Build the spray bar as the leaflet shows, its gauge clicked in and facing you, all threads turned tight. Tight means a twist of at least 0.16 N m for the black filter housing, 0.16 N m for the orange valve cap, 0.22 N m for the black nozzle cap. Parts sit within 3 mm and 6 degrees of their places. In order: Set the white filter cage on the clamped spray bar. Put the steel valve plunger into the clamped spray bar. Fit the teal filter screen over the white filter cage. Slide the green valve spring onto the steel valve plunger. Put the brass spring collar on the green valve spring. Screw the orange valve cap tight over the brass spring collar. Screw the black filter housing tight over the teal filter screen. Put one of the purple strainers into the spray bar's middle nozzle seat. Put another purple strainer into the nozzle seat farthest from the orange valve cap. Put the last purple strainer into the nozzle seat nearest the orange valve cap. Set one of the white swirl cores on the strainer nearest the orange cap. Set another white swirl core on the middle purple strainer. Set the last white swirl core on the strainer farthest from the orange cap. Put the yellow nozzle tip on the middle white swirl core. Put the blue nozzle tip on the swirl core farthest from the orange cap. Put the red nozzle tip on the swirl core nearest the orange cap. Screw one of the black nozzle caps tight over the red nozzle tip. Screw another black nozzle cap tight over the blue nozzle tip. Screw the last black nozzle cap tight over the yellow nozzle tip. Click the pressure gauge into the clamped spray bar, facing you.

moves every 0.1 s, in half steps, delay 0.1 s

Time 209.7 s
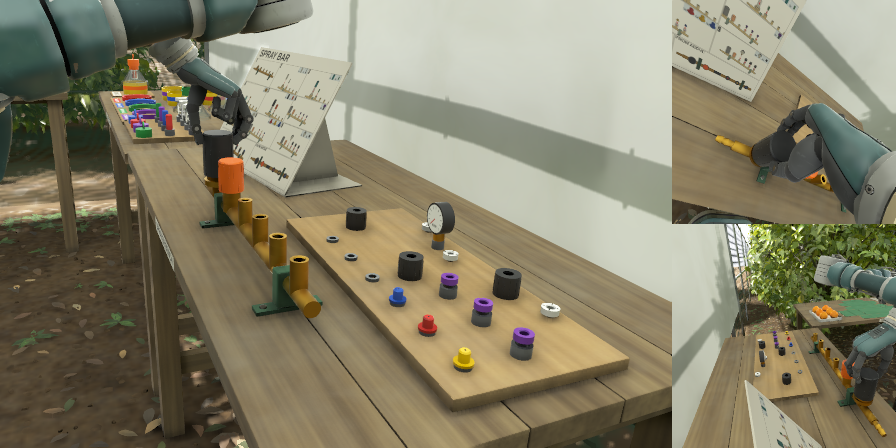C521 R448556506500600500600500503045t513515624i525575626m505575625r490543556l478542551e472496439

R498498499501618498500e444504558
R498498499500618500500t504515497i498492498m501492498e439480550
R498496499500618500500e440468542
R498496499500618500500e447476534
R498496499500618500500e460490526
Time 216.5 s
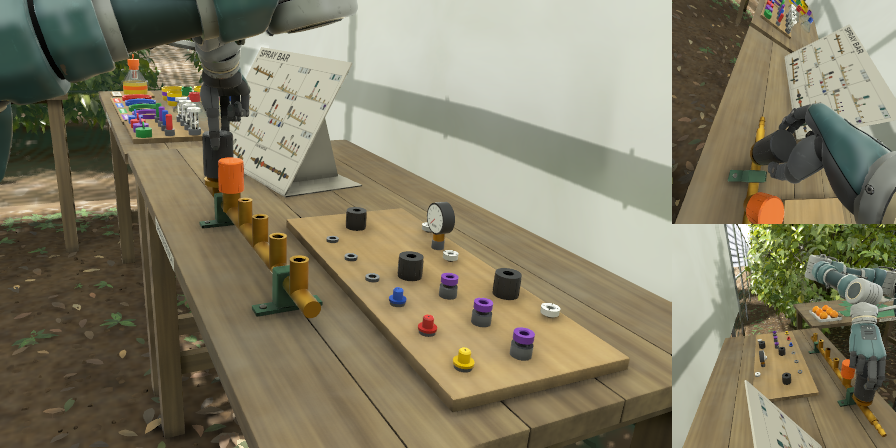C521 R448556506500600500493500600050t515514624i524579625m506579626r490541566l478540559e489494409

R496500499500502500500t500504500i500495500m500495500
Rt500504500i500499500m500498500
R498500499500502500500i499498500m500497499
R498500499501504498500t501512498i499494499m500493498r500500497l501500498
R498500499501510498500t502520497i499490499m500489497
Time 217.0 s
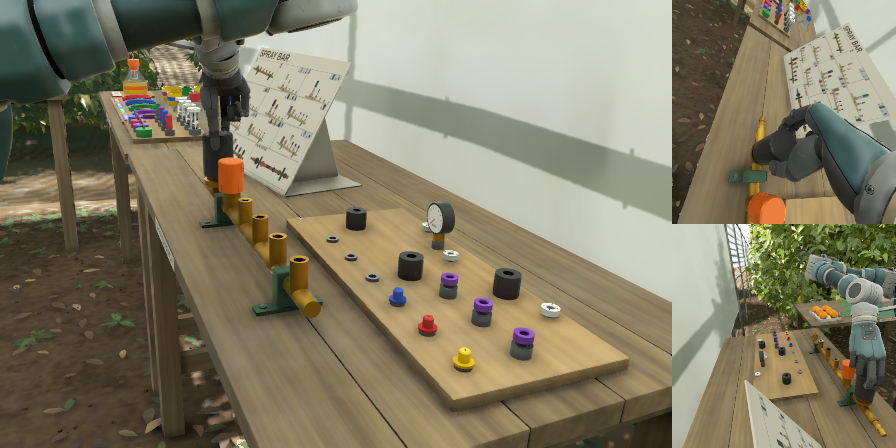C521 R448556506500600500495500600046t515517624i524577625m506578625r490541564l479540558e489494409

R496500499498538499500t502520496i499489498m500489497r500500497l501500497e501520513
R497500501500570500500t502521496i499488498m500487497r500500497e496530533
R497500501501594498500t501520496i498487498l500500498
R497498501501608498500r500500497l500500498
R497498501501616498500l500500498
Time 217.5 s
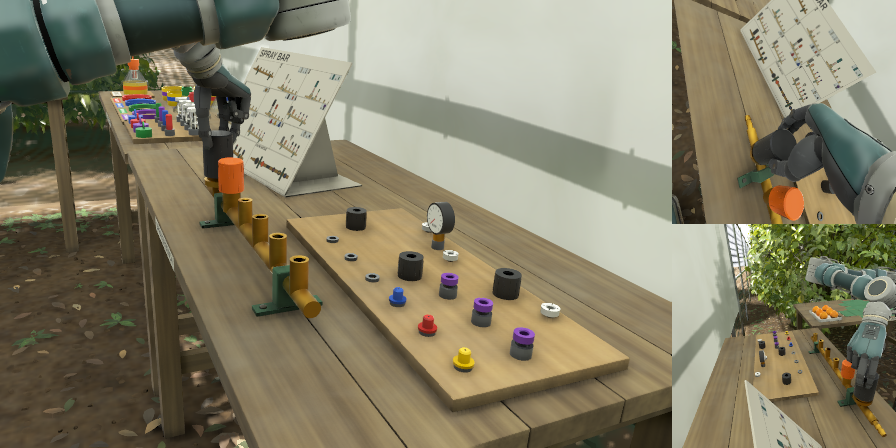C521 R447556506500600500554500584044t516517624i524577625m506577625r490540561l479540555e485495419

R498498499501618498500t501521496r500501497l500501498
R498498499501618498500e442500592
R500498500499618497500r500501497l500501498
R500496500499616497500
R498496499501616498500e446516565
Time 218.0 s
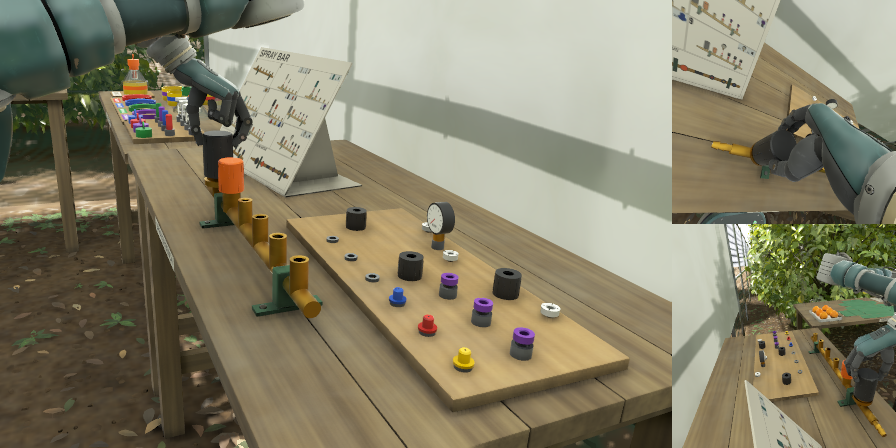C521 R447556506499600500600501495044t515517624i524576625m506577626r490542557l478541552e471495441

R498496499501616498500i499489498r499501499l500501499e445506556
R499496497501616498500e444488547
R499496497501616498500e444476541
R499496497501616498500e455482530
R498496499501616498500e466494522
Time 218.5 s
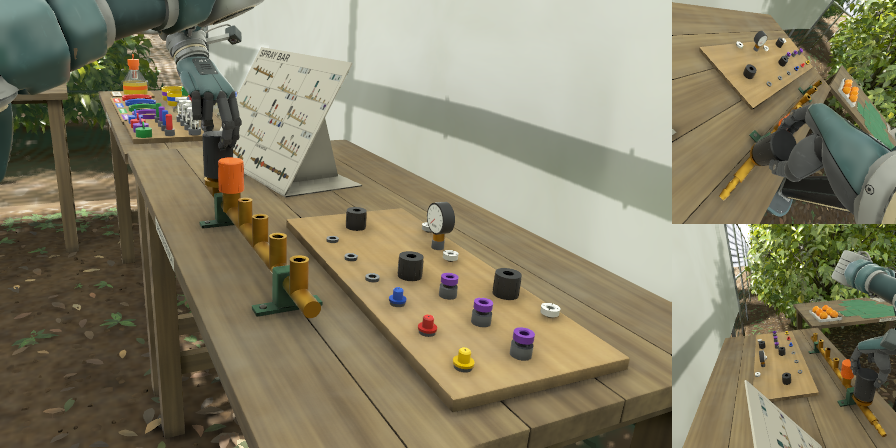C521 R447557506500600500547500412044t515517624i524576625m506577626r490542556l478542551e457493451

R498496499501616498500
R498496499501616498500
R498496499500616500500e543556482
R498498499502616501500e563556464
R499498497502616501500
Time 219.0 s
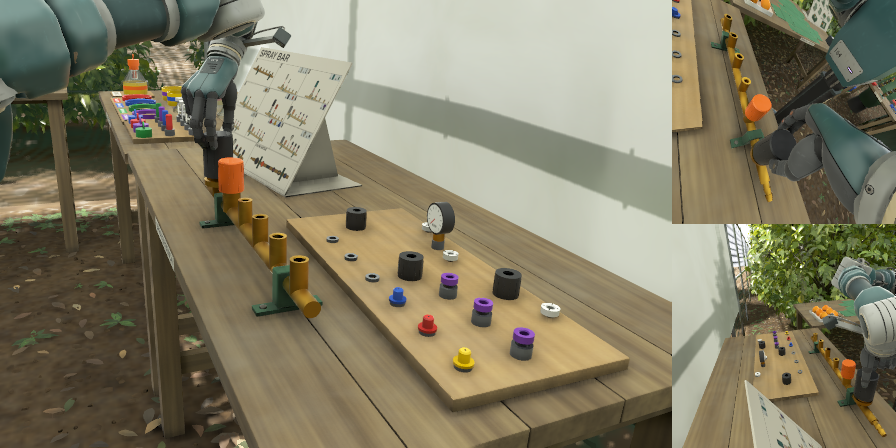C521 R448557506500600500448500415044t516518624i525577626m506578626r490542556l478542551e463502449

R497498497500618500500e576530434
R496498499500618500500
R496500499502618501500
R496500499503616499500
R496500499503616499500
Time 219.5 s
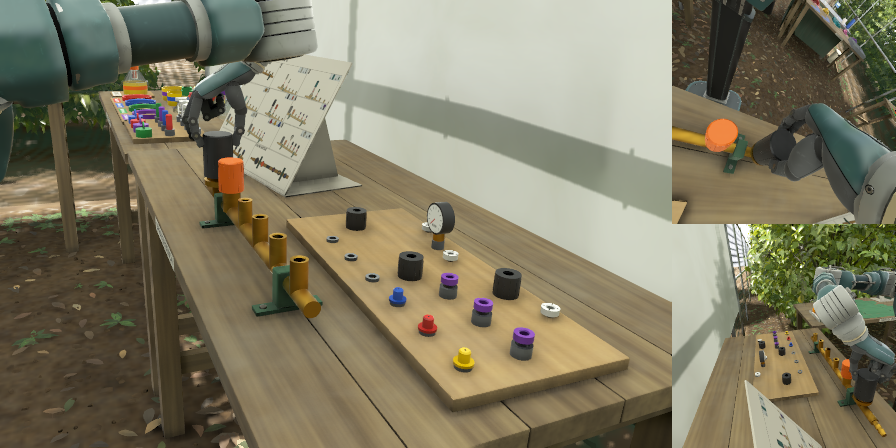C521 R448556506501600500400501502044t516517625i524576625m506577626r490542556l478542551e482503429

R496500499503616499500
R496500499502592501500
R496498499501548503500
hold
hold
